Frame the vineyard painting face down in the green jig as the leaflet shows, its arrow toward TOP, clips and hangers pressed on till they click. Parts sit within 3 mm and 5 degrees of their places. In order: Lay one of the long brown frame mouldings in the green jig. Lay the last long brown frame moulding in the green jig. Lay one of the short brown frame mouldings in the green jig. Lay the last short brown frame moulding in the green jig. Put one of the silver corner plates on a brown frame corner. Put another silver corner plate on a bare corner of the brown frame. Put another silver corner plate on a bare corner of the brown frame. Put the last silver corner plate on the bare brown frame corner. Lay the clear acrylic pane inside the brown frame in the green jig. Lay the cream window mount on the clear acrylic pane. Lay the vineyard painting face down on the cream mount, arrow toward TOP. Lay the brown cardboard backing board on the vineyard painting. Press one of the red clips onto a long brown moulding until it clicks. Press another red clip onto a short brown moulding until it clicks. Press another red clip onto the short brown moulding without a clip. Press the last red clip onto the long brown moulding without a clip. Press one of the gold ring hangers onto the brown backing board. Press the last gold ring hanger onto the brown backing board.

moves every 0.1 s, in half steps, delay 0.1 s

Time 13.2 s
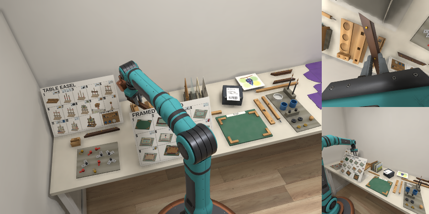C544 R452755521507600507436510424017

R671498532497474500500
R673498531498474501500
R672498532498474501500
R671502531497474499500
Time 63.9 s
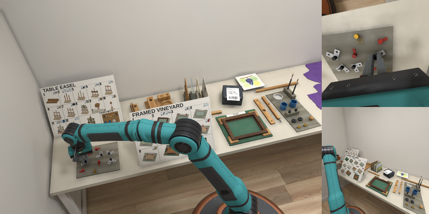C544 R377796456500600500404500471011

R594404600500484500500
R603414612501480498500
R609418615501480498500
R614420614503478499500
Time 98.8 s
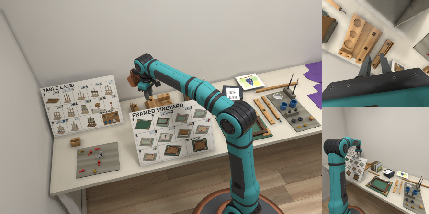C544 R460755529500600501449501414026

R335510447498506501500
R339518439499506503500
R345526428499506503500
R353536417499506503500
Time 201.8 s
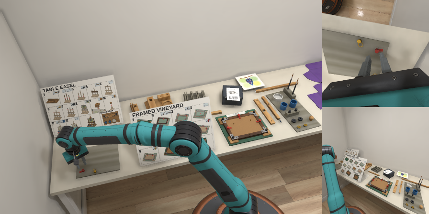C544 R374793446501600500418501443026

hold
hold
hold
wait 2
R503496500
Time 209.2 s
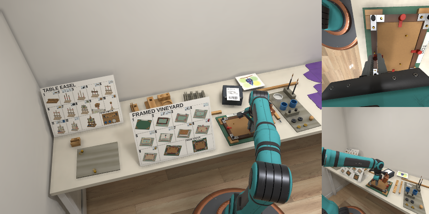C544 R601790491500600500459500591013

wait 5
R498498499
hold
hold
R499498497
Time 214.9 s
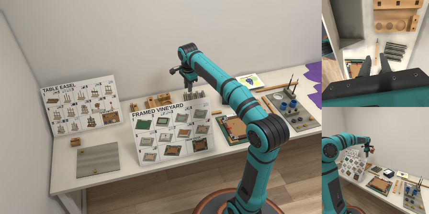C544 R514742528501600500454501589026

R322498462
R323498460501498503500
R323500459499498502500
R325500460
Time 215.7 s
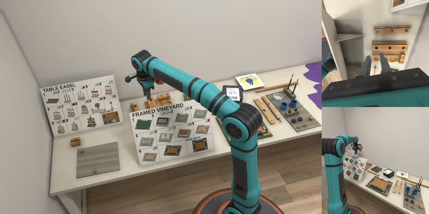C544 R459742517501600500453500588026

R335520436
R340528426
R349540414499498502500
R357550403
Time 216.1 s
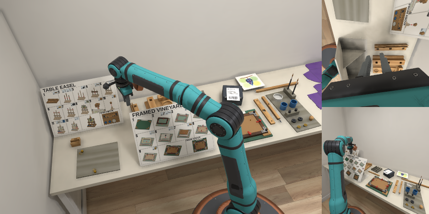C544 R432745508501600500452500588026

R370562391499496502500
R385570383
R401580375501496503500
R416586369
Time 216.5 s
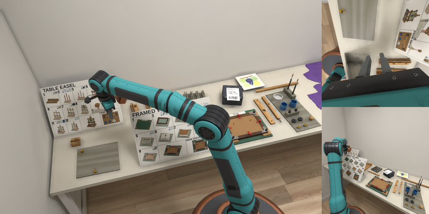C544 R411754493501600500450500587026

R431594363
R443598360499498502500
R451602358
R458602359
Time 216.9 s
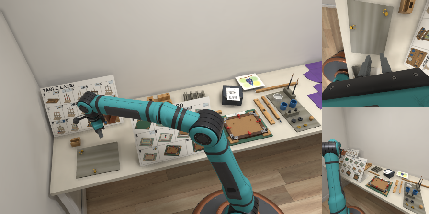C544 R399768472500600501449499586026

R462604361499496502500
R465600370
R475592401
R486576435
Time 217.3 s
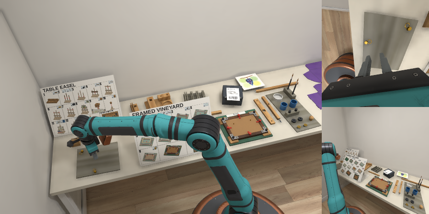C544 R392784451500600501448499585026

R496550469
hold
R502508497
hold
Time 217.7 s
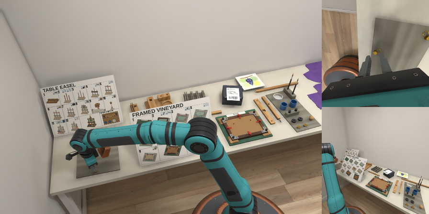C544 R390794443500600500448499585026

hold
R501498498
R501500498
R501512498
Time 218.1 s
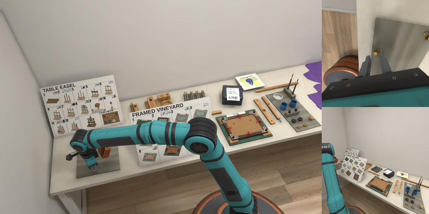C544 R390795443499600500448500585026

R501526498
R501536498
R498538499
R501528498
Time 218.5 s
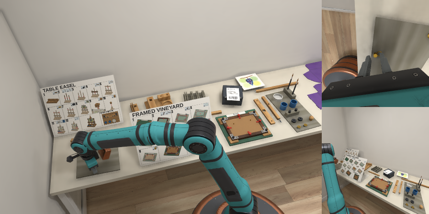C544 R389799443499600500448500585026

hold
R503504499500500500500
hold
R501496498500500500474
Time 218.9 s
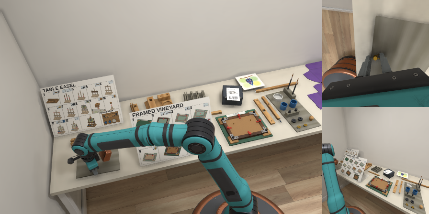C544 R389802443500600500448500585026

R501496498
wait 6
R503496499
hold
hold
R503472499
R504448505
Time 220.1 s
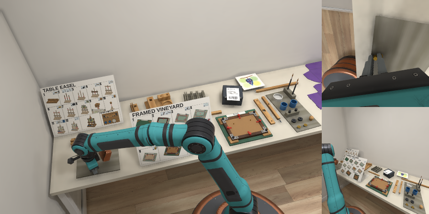C544 R389802443500600500448500585012

R510414530500502500500
R519398564
R527396601500504500500
R535404627500504500500
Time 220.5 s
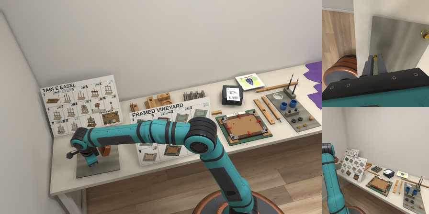C544 R390792447500600500448500585012

R542412644501506498500
R546414650501506498500
R554418650501506498500
R562420649502506501500
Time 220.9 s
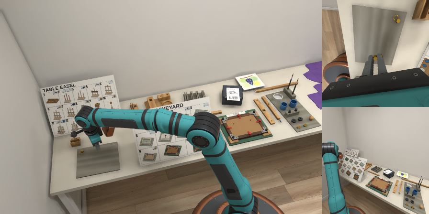C544 R396778468500600499450500587012

R575424643502506501500
R588428638502508501500
R605434630
R617442621501508498500
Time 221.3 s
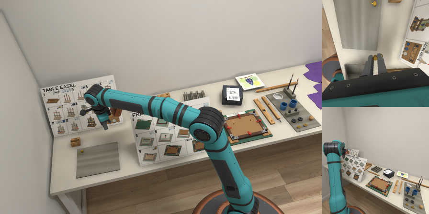C544 R406766491500600499453500588012

R632450611501508498500
R643458599501508498500
R654466585503508499500
R662474573503508499500
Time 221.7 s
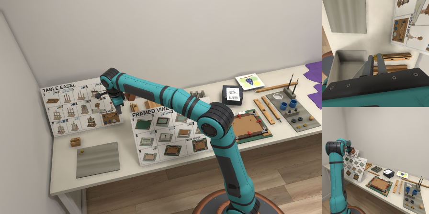C544 R425758509500600499457501590012

R669482559
R673488550500506500500
R675494540500506500500
R676496537501508498500
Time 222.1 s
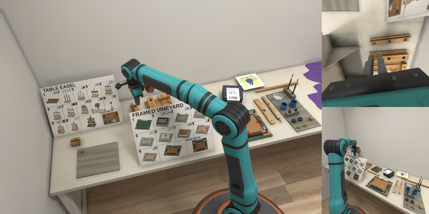C544 R451755520499600500460500592012

R679498534501508498500
R678498534501508498500
R679498532501506498500
R678498532501506498500
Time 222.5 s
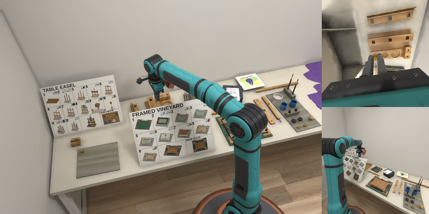C544 R474755526499600500464500593012

R678500533501506498500
R680500532501508498500
R681504529
R681508522503506499500
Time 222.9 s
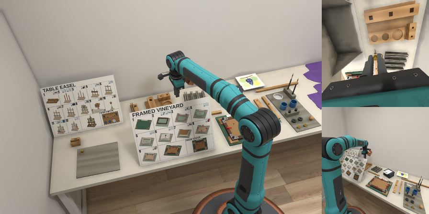C544 R505755532499600499467500594012

R679518514503506499500
R678524504501506498500
R676536489501506498500
R671548475501506498500
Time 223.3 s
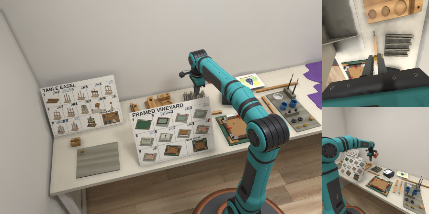C544 R533757535499600500470500596012

R663560459
R654572445501504496500
R641582428
R630592416
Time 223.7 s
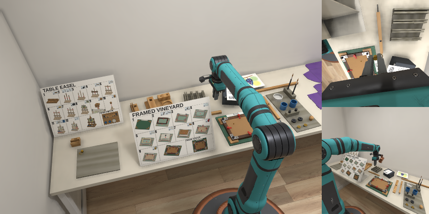C544 R559765530498600500473500596012

R610598408501502498500
R593602409
R563596428
R538582452
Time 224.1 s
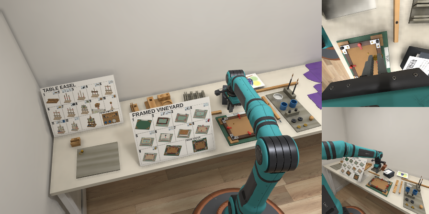C544 R578780518499600500474499597012

R517554476
R507528489
hold
hold
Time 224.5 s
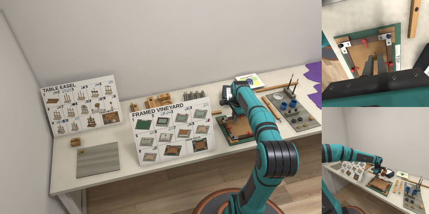C544 R582790512500600500474500597012

hold
hold
hold
R499500498
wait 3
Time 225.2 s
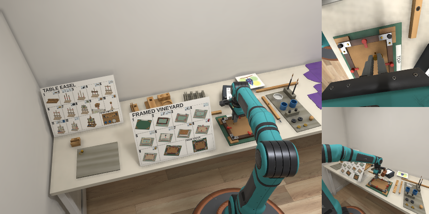C544 R582791512500600500474500597012

R499510498
R499522498
R499530498
R499528498
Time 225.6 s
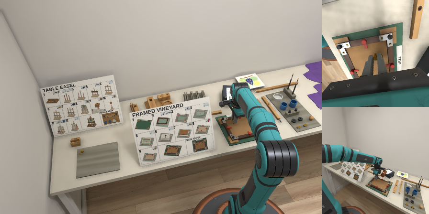C544 R582793512500600500474500597012

R501522498
R501518498
hold
hold
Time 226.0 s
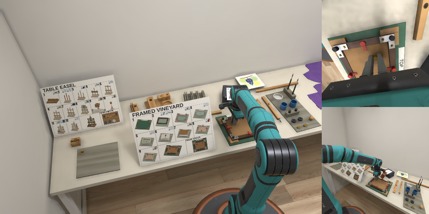C544 R582797511500600500474500597012

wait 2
R501504498
R501510498
hold
R500508500
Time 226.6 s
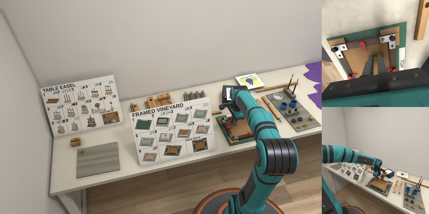C544 R582798511500600500474500597012

R500504500
R498500499
hold
hold
R501500498
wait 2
R501500498500500500516
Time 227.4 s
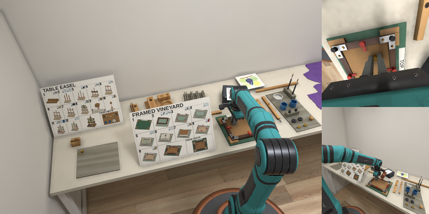C544 R582798512500600500474500597012

hold
hold
hold
R501486498
R501464498
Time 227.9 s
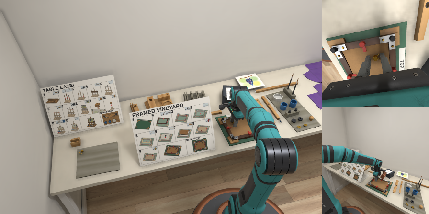C544 R582798512500600500474500597028

R491434510
R478404529500500500503
R456390557500498500500
R435390580500498500495
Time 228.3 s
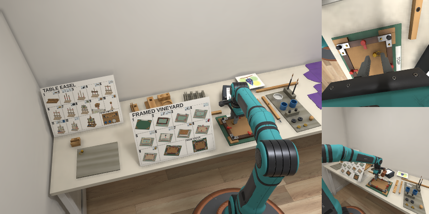C544 R581790513500600500474500597031

R415396593500496500500
R397404596500492500500
R382412590500490500500
R369418579499486502500
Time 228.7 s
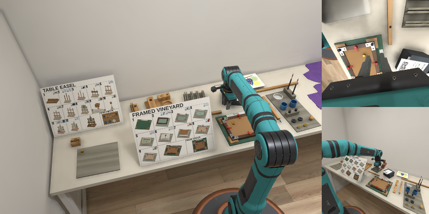C544 R570774526500600500472500596026

R357426565499482502500
R347434551499478502500
R339446535499474502500
R332456519501472503500
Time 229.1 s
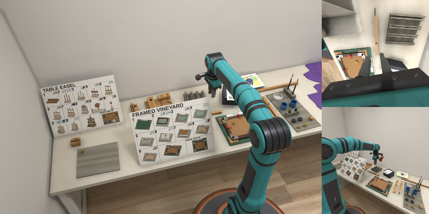C544 R549762538501600500464500593026

R328468505501468503500
R327478492501466503500
R326486479499464502500
R327492471499464502500
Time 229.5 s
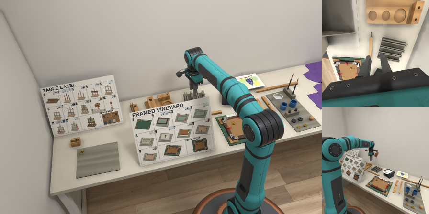C544 R523756540500600500450500586026

R327494466499464502500
R327498463499464502500
R328500462500464503500
R329504458500464503500
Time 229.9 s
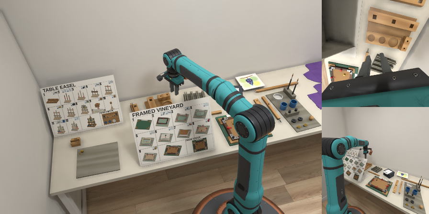C544 R496755536501600500434501575026

R330506454500464503500
R332510452499466501500
R334516447500466500500
R336522444500468500500
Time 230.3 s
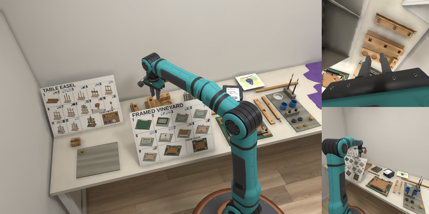C544 R469756530500600500421500561026

R337526438500468503500
R340530436499470503500
R343534432499470503500
R345538428499472503500
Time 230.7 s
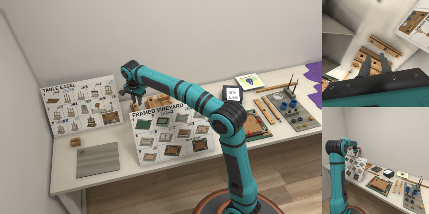C544 R446759522501600500412501548026

R347542424499474503500
R351548420499476503500
R354552417500476500500
R358556414500478500500
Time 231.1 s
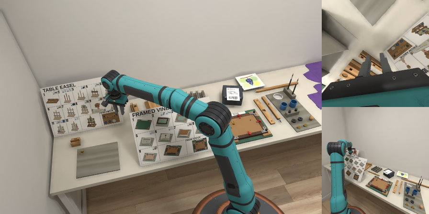C544 R419766510500600500406500533026

R361560412500478500500
R363562412499480502500
R364562411499480502500
R366562411498480502500
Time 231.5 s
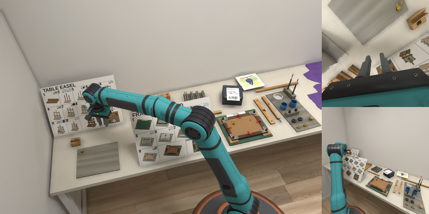C544 R397775497501600500402501522026

R367562412500480502500
R370564414500480502500
R393564426500484502500
R426564448
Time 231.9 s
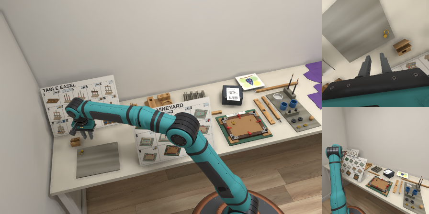C544 R376785484500600500401500511026

R461552471498494502500
hold
hold
R500502498500500500500
